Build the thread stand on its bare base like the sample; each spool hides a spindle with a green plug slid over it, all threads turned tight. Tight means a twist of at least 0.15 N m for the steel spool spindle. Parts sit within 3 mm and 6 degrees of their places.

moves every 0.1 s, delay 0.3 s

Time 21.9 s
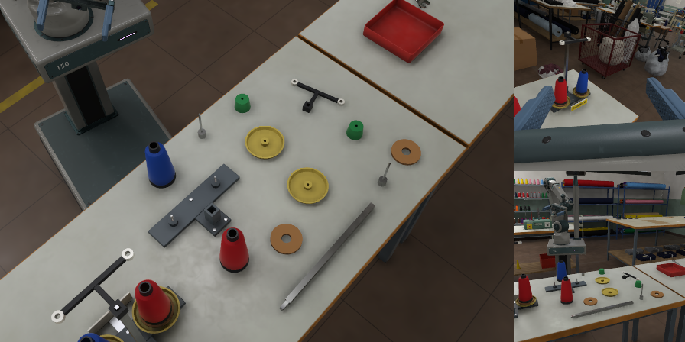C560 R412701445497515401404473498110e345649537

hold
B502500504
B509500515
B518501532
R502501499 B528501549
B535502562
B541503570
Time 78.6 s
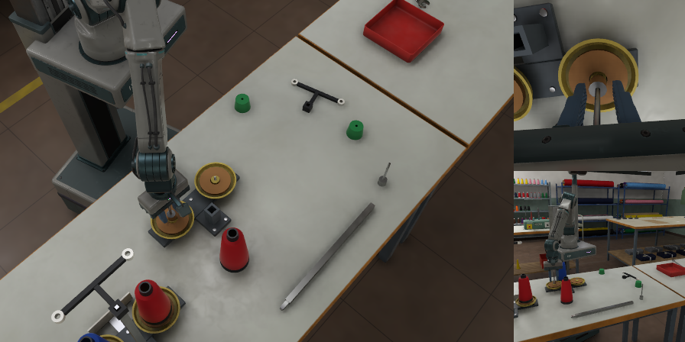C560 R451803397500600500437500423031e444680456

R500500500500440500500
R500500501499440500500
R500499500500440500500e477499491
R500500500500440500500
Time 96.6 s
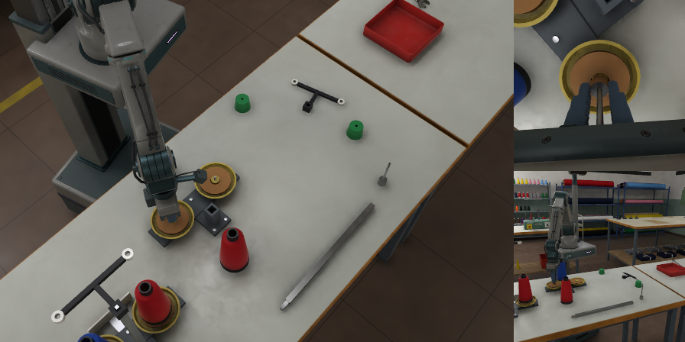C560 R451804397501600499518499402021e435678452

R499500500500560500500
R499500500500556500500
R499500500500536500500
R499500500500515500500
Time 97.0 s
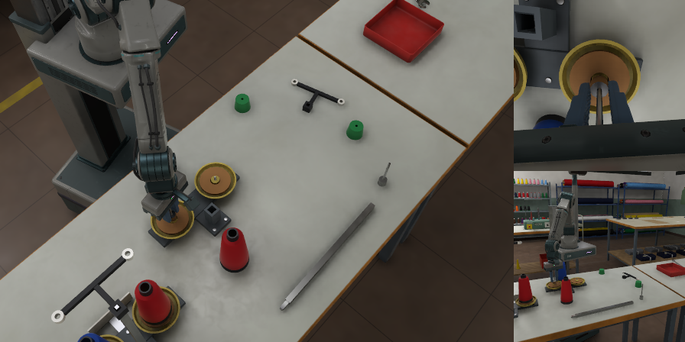C560 R451804397500600500439500421021e444680456

hold
hold
R499499500500476501510e490496496
R499498500500453501500
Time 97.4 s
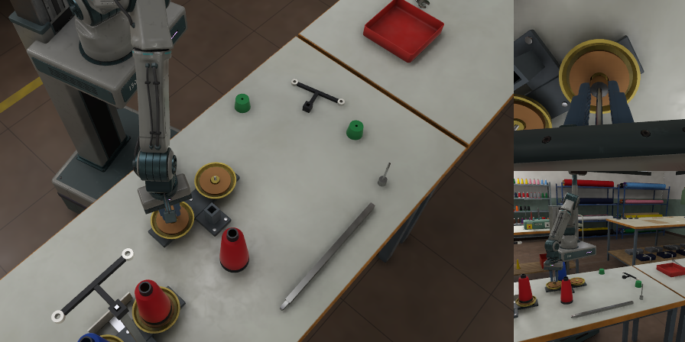C560 R452804397500600500407500463021e449682458

R500498500500440500500
R501499500500439500500
R501499500500439500500
R500499500500440500500
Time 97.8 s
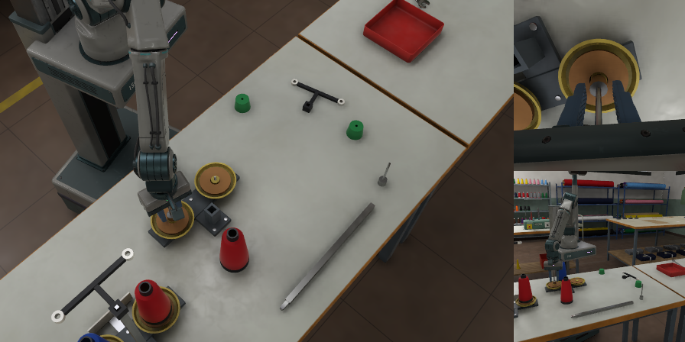C560 R451804397500600500422500438031e446680457

R500500500500440500500e476496491
R500500500499440500500
R500500500499440500500
R500499501500440500500
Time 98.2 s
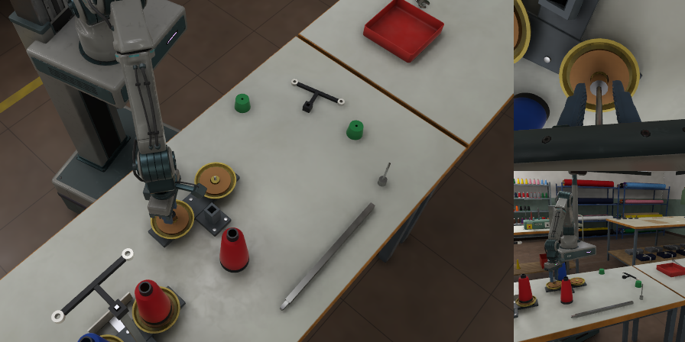C560 R451803397500600500484500401031e438678454

R501500500500440500500
R500500500500440500500
R500500500500440501500e477503490
R500500501500440501500
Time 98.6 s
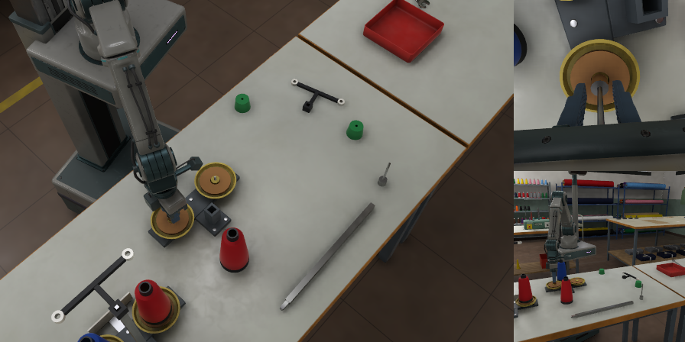C560 R451803397500600499571499429031e429678450

R500500500499441500500
R500500500500441500500
R500500500500440500500
R500500500500440500500
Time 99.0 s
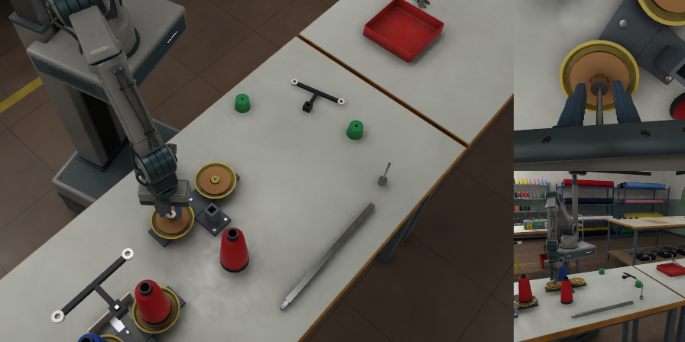C560 R451803397500600499600500495031e420679447

R500500500499440500500e476508491
R500500501499440500500
R500500501500440500500
R500500500500440500500
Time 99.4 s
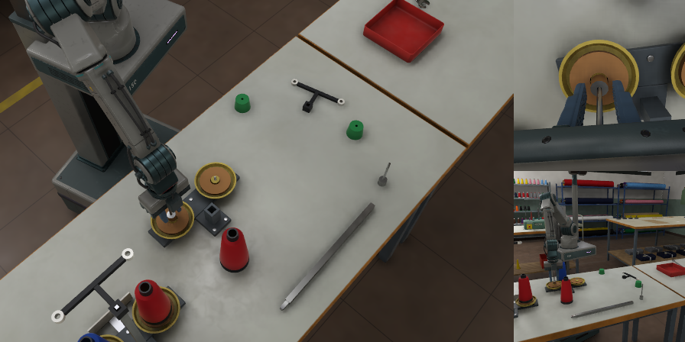C560 R451803397501600500563500577031e412681443

R500500500499440500500
R500500500499440500500e479513492
R500500501499440501500
R500500500499440501500
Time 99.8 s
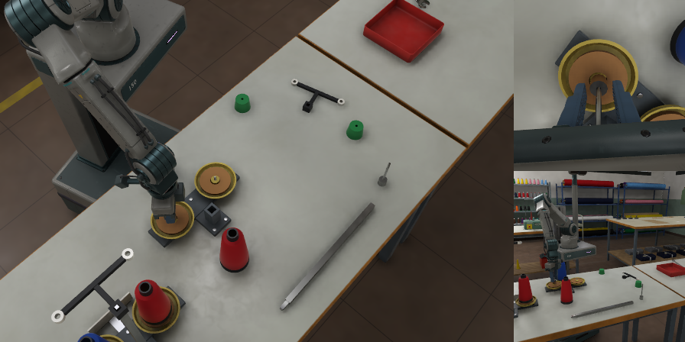C560 R451803397501600500485500599031e402685440

R500500500500440500500
R500501500500440500500e481517492
R500502499500440500500
R500502500499448500500
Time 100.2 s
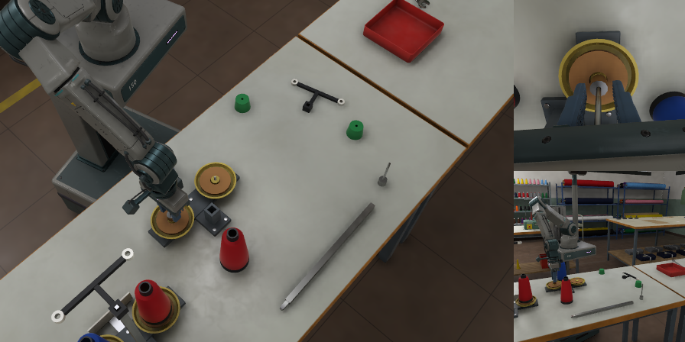C560 R451803397500600500423500563031e395690437

R500501500500486500500
R500500501500529500469e506494502
R501500500500555500500
R500500500500561500500
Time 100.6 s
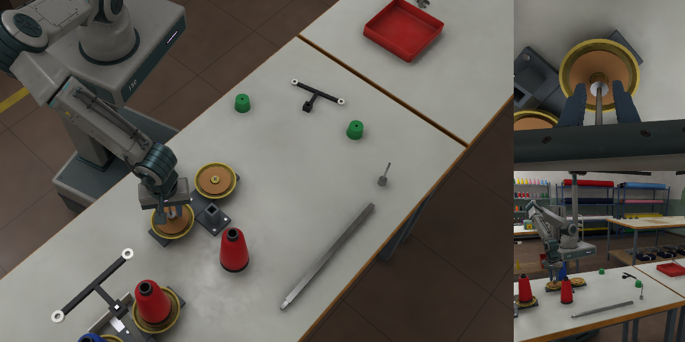C560 R451804397500600500402500478031e389696434

R500500500501561500500
R500500500501560500500e517487507
R500500500501560500500
R500500500500560500500
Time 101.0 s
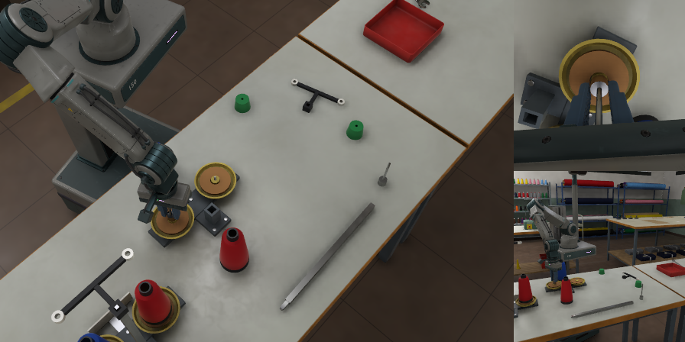C560 R451804397500600500406500534021e393692435

R500500500500561500500
R500500500500558500500e518489507
R500500500501545500500
R499500500501531500500
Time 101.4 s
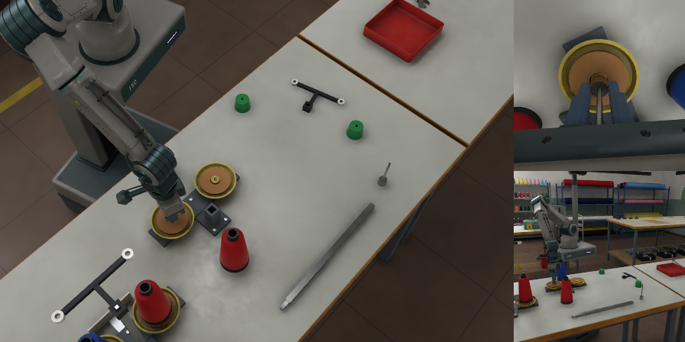C560 R451804397501600500461500592022e400687438

R500500501500523500500
R500500500500521500500
R500500500500520500500
R500500500500522500500
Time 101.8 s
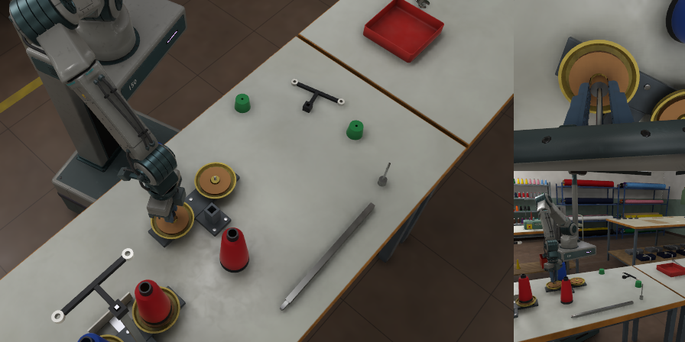C560 R451804397501600500524500597021e406683440

R500500500500536500500
R500500500500550499500
R500500500500559499500
R500500500501560500500e520495508
